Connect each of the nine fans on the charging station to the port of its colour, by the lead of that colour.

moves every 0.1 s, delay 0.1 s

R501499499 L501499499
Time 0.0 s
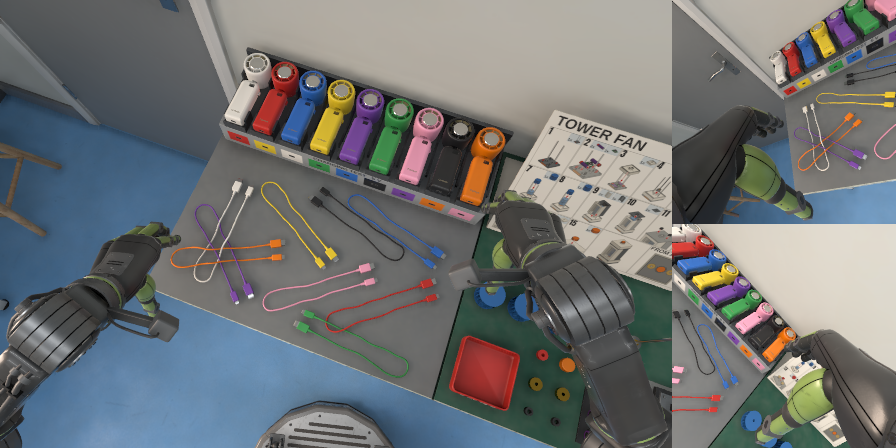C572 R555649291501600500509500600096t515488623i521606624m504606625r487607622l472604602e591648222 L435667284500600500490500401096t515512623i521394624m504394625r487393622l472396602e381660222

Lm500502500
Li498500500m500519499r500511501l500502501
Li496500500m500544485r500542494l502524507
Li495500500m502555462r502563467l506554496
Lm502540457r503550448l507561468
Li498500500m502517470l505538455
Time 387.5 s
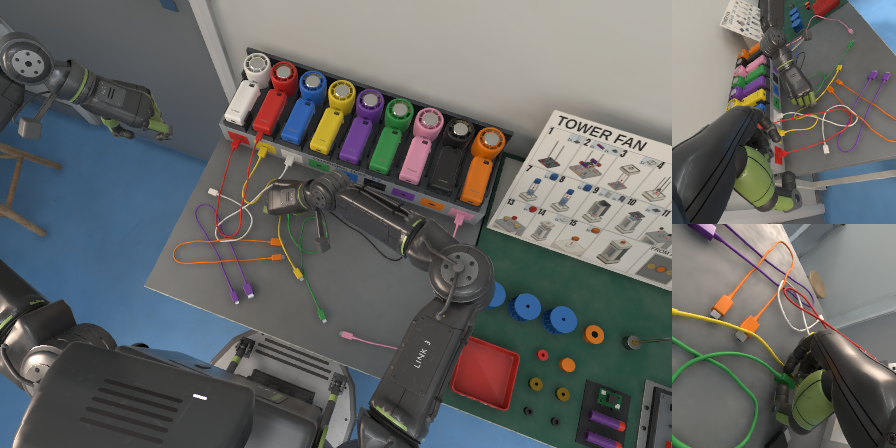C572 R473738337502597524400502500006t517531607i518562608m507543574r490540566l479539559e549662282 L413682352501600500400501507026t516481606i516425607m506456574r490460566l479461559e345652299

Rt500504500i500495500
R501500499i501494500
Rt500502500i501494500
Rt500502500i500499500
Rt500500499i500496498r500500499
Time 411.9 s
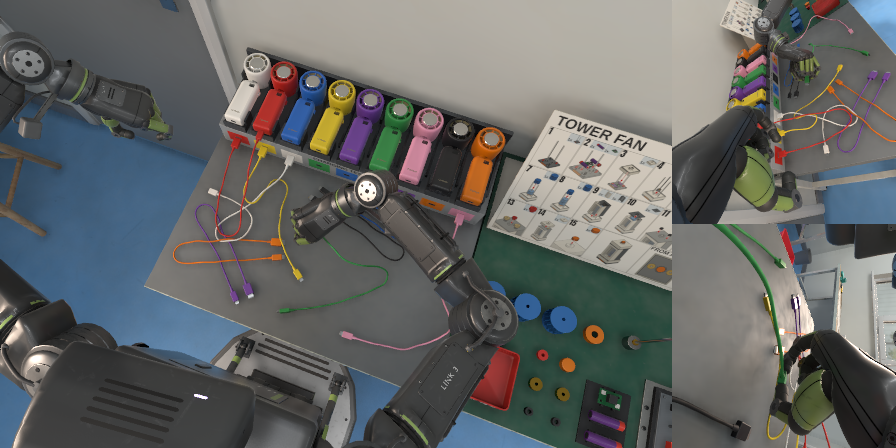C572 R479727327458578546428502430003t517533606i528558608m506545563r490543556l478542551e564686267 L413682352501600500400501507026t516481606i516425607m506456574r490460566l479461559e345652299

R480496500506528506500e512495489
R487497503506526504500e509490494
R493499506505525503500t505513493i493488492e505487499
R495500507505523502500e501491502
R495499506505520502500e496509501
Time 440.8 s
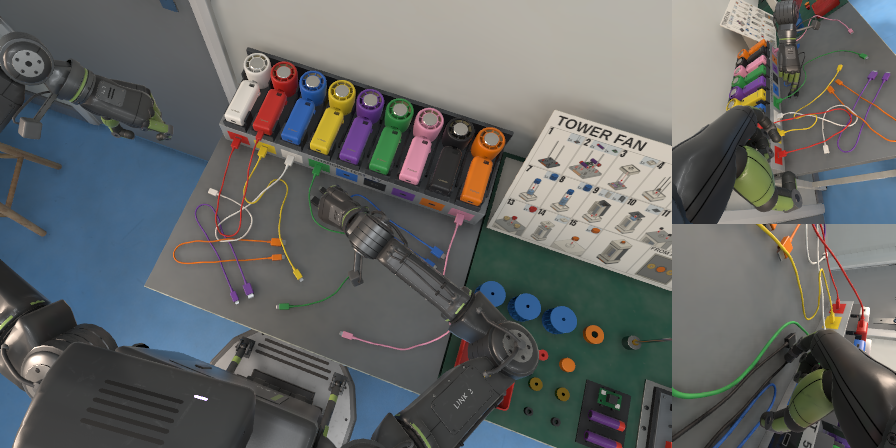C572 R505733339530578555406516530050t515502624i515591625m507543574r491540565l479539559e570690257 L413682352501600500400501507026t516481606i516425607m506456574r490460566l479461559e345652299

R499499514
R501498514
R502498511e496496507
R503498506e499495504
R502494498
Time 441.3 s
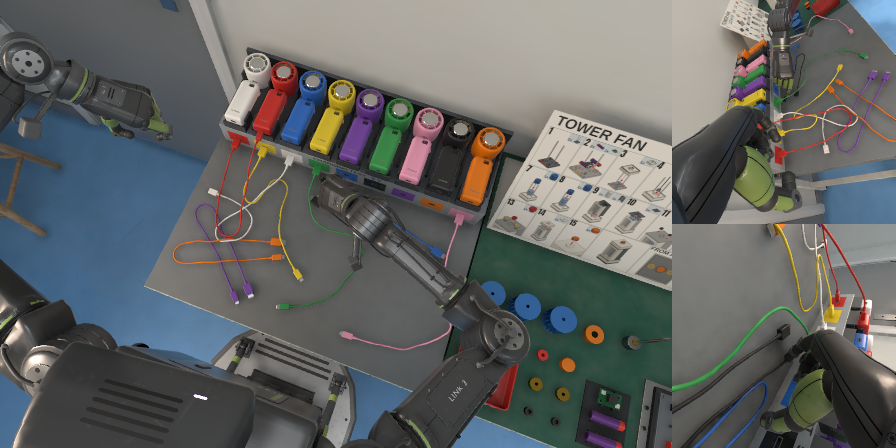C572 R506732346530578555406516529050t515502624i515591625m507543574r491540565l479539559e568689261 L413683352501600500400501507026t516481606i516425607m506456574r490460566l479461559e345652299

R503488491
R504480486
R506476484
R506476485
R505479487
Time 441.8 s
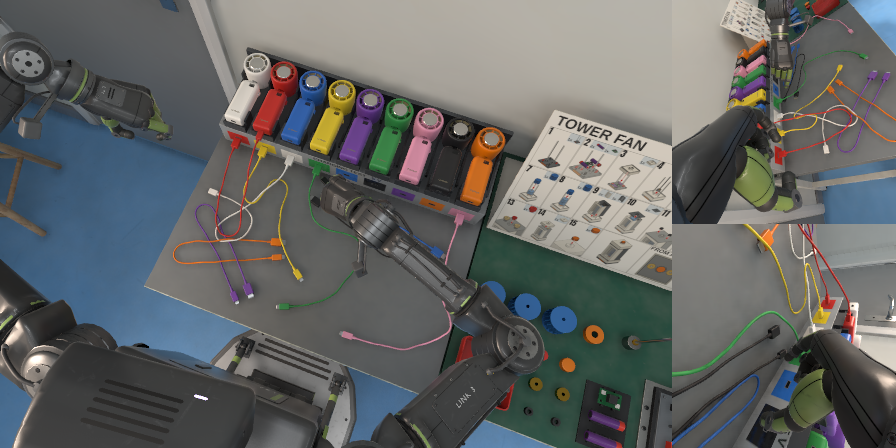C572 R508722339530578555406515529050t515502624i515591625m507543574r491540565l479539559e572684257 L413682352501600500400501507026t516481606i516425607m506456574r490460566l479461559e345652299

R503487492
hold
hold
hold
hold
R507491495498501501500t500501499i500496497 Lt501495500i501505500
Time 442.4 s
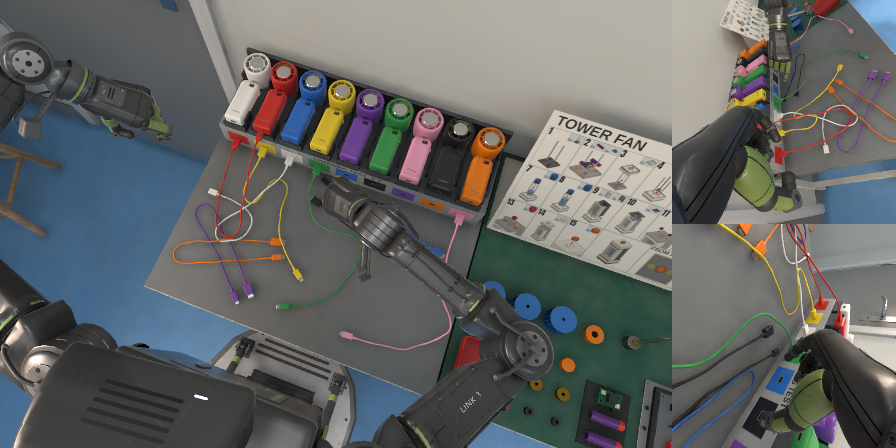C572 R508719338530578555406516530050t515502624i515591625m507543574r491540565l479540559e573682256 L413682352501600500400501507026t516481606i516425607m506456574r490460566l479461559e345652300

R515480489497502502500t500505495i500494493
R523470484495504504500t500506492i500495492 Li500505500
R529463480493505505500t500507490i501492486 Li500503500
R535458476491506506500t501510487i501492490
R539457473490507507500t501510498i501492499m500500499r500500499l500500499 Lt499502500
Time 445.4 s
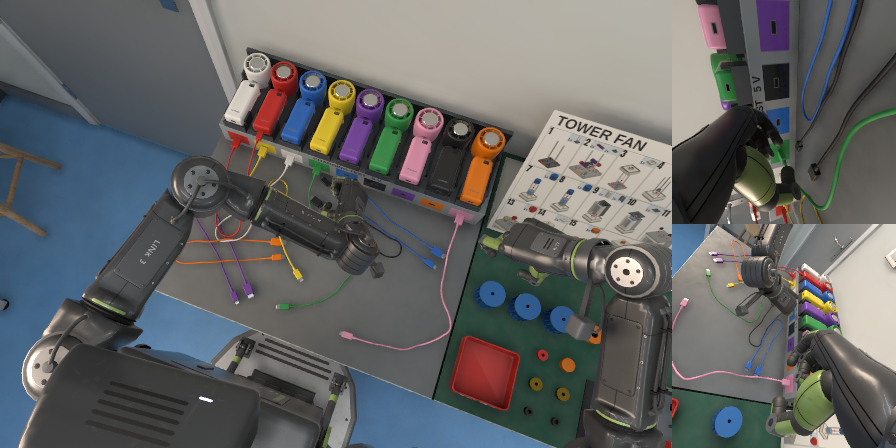C572 R573683293500600500419500559026t516518606i516575608m506543574r491540566l478539559e589665214 L498727341439564546439498421016t517475606i517431607m506456574r490460566l479461560e444665320

hold
R497498500 L498500501
L497500501
hold
hold
L498507498500499500500e501511499
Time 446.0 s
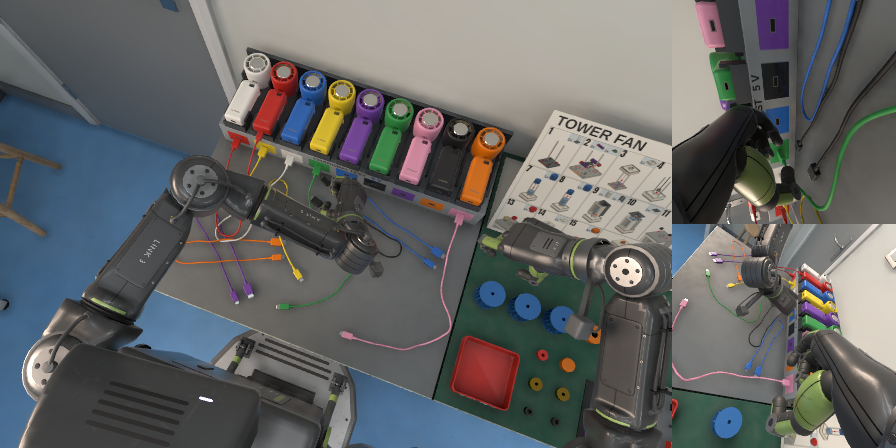C572 R572683293500600500419500559026t516518606i516575608m506543574r491540566l478539559e589665214 L498727342439564546439498421016t517475606i517431607m506456574r490460566l479461560e444665320

L496515498501499501500t500499500e500522499
L494517498501499501500e496526500
L492515498e493524501
L489509498e493512502
L488504497e494499503
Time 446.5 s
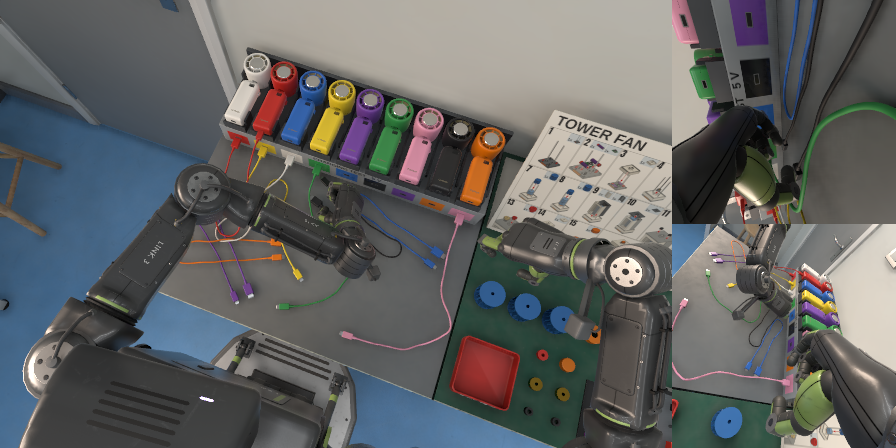C572 R573683293500600500419500559026t516518606i516575608m506543574r491540566l478539559e589665214 L495735341437564545440498420015t517474606i517431607m506456574r490460566l479461560e441676321

L487501498e495497503
L488501499e494499503
L491502501
L493503503
L494504503
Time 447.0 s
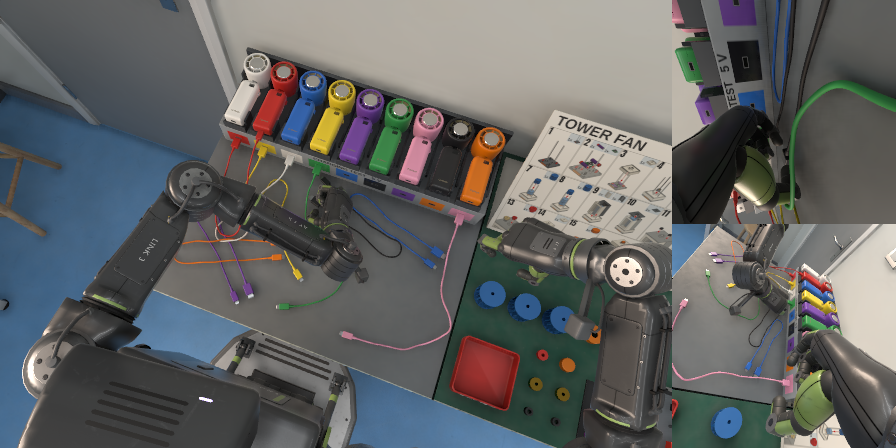C572 R572682293500600500419500559026t516518606i516575608m506543574r491540566l478539559e589665214 L490737341438564546440498420015t517474606i517431607m506456574r490460566l479461560e438675323

L495505502
hold
Lt501501500
Lt501496500i500504501
L497503500
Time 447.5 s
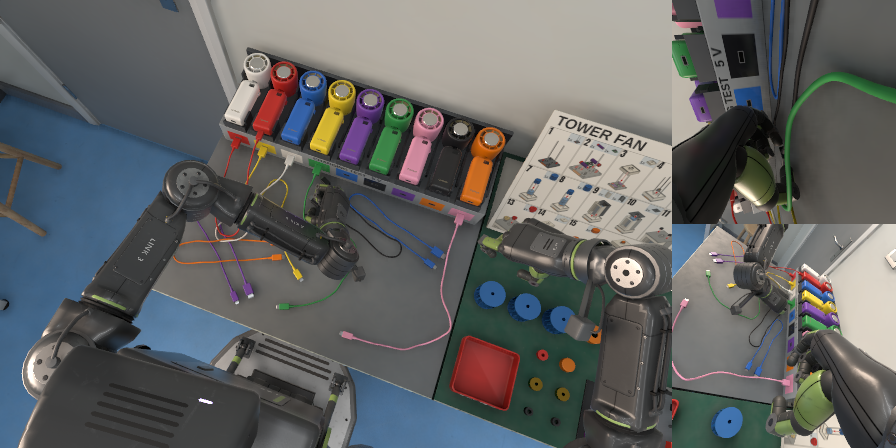C572 R573682293500600500419500559026t516518606i516575608m506543574r491540566l478539559e589665214 L489737342438564546440499420015t516474606i517431607m506456574r490460566l479461560e437676323

L497503500
Li500504501
Li501504501
Lt501503501i501505501
hold
Li500505500
Li500505500
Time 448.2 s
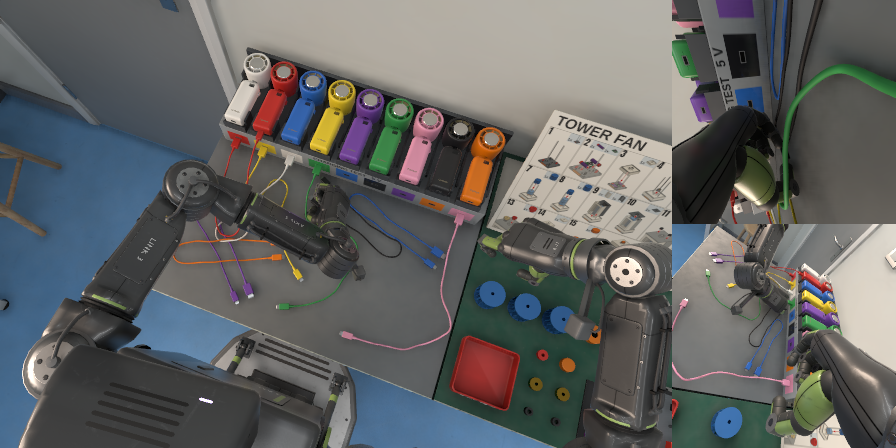C572 R572683293500600500419500559026t516518606i516575608m506543574r491540566l478539559e589665214 L489737342438564546440499420010t517472606i518437608m506456574r490460566l479461560e437675323

hold
Li501505500
Li501505500
Li501505500
Li500501500
Lt501496499i501504498m500500499r500500499l500500499
Lt501492498i502507497m500500497r500500497l500500497
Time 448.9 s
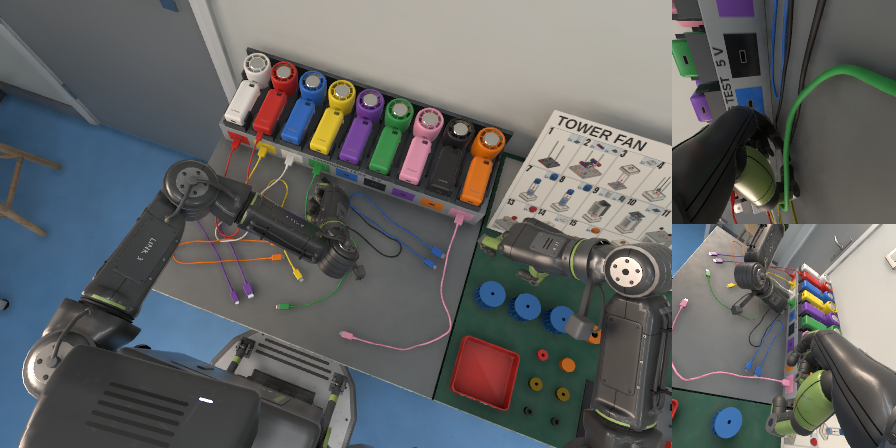C572 R572683293500600500419500559026t516518606i516575608m506543574r491540566l478539559e589665214 L489737342438564546440499420010t517472606i518439608m506456574r490460566l479461560e437675323

Lt501490497i502509496
Lt501492497i501509496m500500497r500500497l501500497
L500500498m500500497r500500497l501499498
L503493497t501492497i502510496m500500497l501499498
L508486497m500500497r500500497l500500498
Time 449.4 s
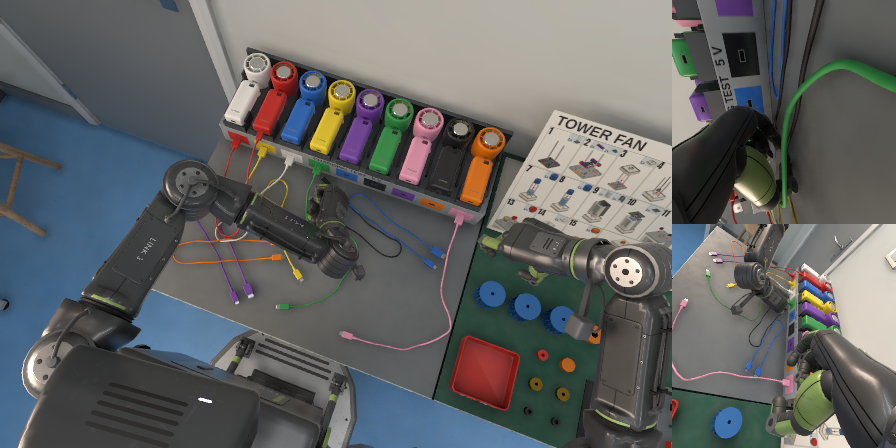C572 R572683293500600500419500559026t516518606i516575608m506543574r491540566l478539559e589665214 L489737342438564545440498420005t518468606i518440608m506456569r490460561l479460555e437675323

L512483496t500495498i501508497m500500497l500500498
L513484495t500497499i500506498m500500497r500499497l500500498e511501495
L511485495m500500497l500499498e509508495
L508489496t500497498e507506496
Li501506497m500499498r500499499l500499499e503503498
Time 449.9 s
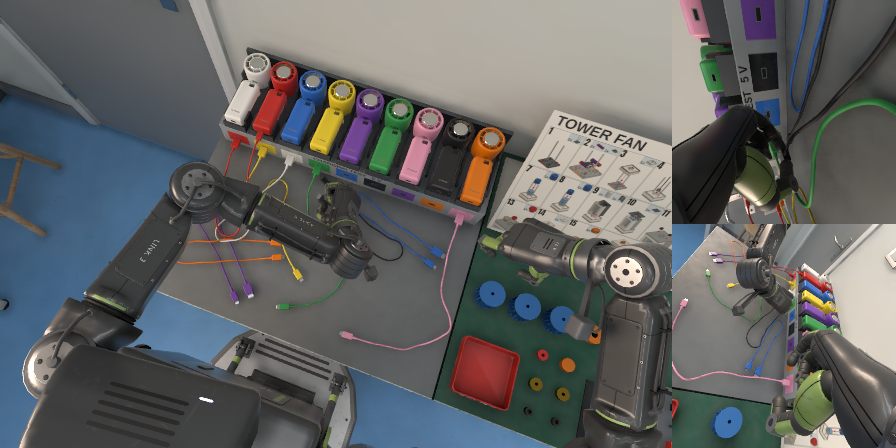C572 R573682293500600500419500559026t516518606i516575608m506543574r491540566l478539559e589665214 L496729340437564545440498420005t518468607i518440609m507456565r490459558l478459552e441675321

R498499500
hold
Lr499498499
L500492499501502501500t500495497i501508496e500500500
L503481497502505501500i502508496e499496501
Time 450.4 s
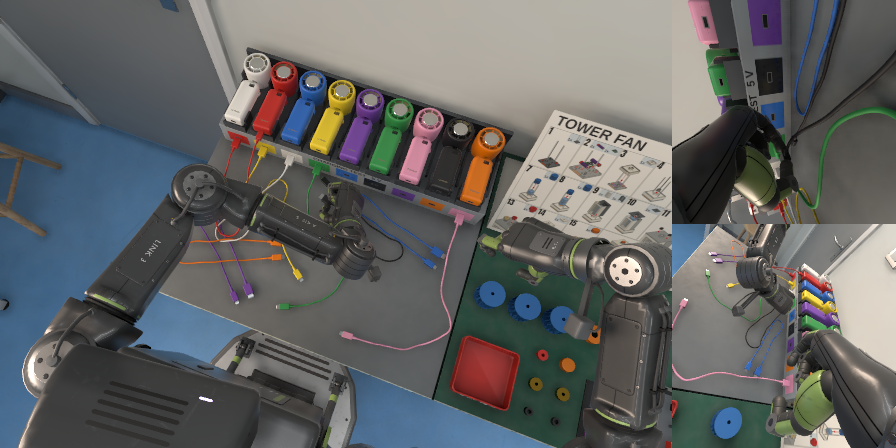C572 R572683293500600500419500559026t516518606i516575608m506543574r491540566l478539559e589665214 L496728340438563546440498420005t518468606i518440609m506455563r490458557l478458552e441676321

L506469495503509501500e500484502
L509458495504513502500t500494497l500500499
L509450495504515503500
L507448496504515503500
L504447498505515503500e489464503
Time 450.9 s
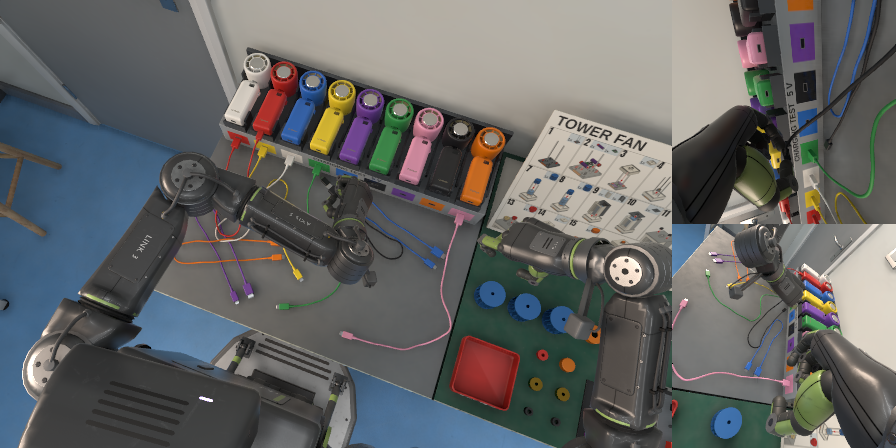C572 R572683293500600500419500559026t516518606i516575608m506543574r491540566l478539559e589665214 L501707338447557563424500435005t518468606i519440609m506455563r489457556l478458551e439662323

L500447501505515503500e484464503
L498447502505515503500e480468503
L498448502506515503500e479469501
L498447503506515503500e477470500
L498447503505515502500e475473499
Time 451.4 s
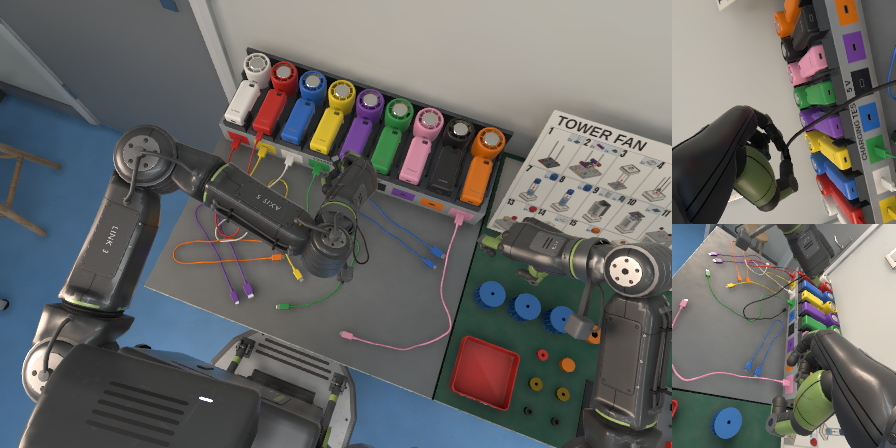C572 R572683293500600500419500559026t516518606i516575608m506543574r491540566l478539559e589665214 L503678340465547581408501460005t518468606i519440609m506455563r489457556l478458551e427644324

L498447504505515502500t501494497i501509495e474477499
L498448505506515501500t501492496i501511494e474487501
L498447505506516500500t501491495i502512493e474489500
L497448506505516501500t501489494i503513492e473486498
L497447507506515500500t501488493i503514491e475486496
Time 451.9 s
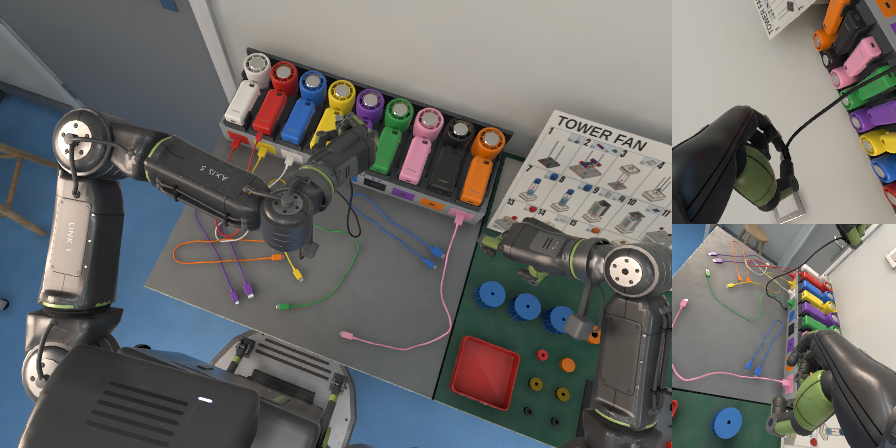C572 R572683293500600500419500559026t516518606i516575608m506543574r491540566l478539559e589665214 L503649343490537592401501489005t518468606i519440609m506455563r489457556l478458551e412634323

L497448507506515500500t501486493i500516490
L498449505505515500500
L499449504505514500500
L500453501504513500500
L502457498503512499500
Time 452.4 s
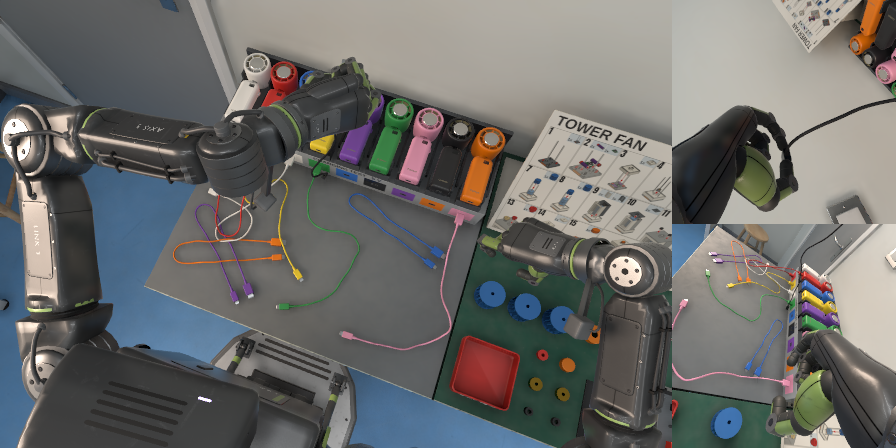C572 R572683293500600500419500559026t516518606i516575608m506543574r491540566l478539559e589665214 L504621346516528595401500517004t518467607i521441609m506455563r489457556l478458551e403629321

L505460493503512499500e500489494
L509464487502512499500
L513472481501512499500
L518483475501512500500
L521491471501512500500
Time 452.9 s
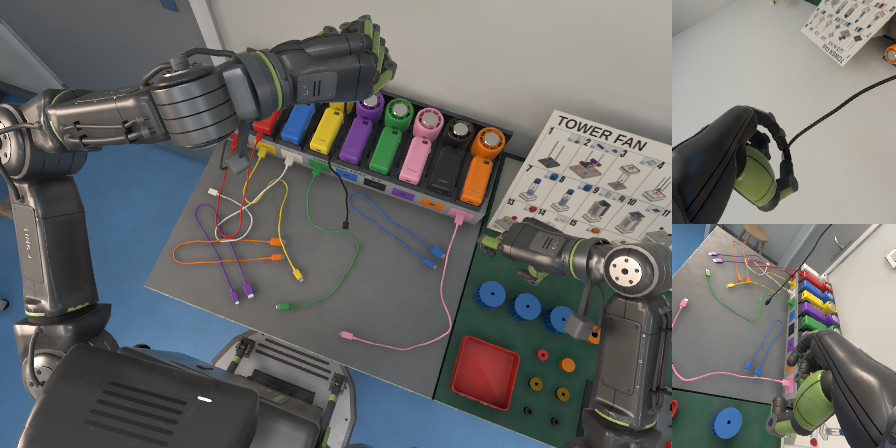C572 R572683293500600500419500559026t516518606i516575608m506543574r491540566l478539559e589665214 L511602339537525589408500539004t518468607i521441609m506455563r489457556l478458551e407624318

L522495470500511500500t503486492
L522497470499511500500
L521498470499511500500
L521498470500510500500e515493494
L522499470500510500500e515492492
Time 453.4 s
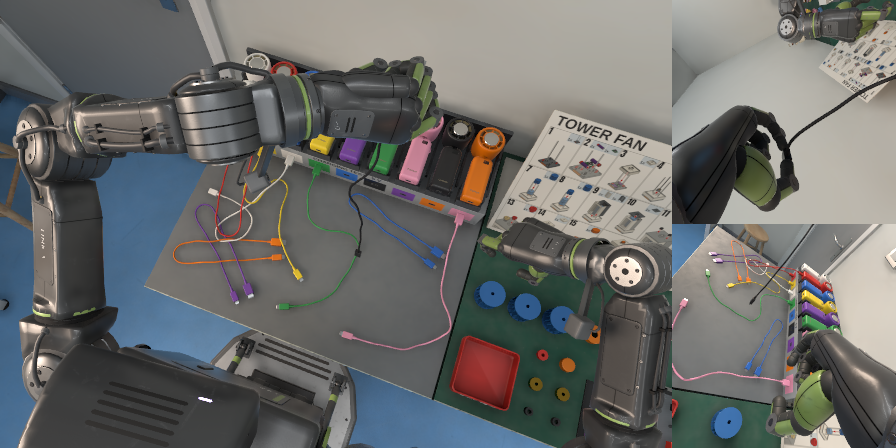C572 R572683293500600500419500559026t516518606i516575608m506543574r491540566l478539559e589665214 L525601323555526579418500557004t519468607i521441609m506455563r489457556l478458551e417622316

L521499469499510500500t502488493i500514491m500500499r500500499e519496494
L521501469499510501500t502493496i499510494e521500495
L521503469500510501500t501494497i500508496e522501495
L521504470499510500500e522502494
L521504469499510500500
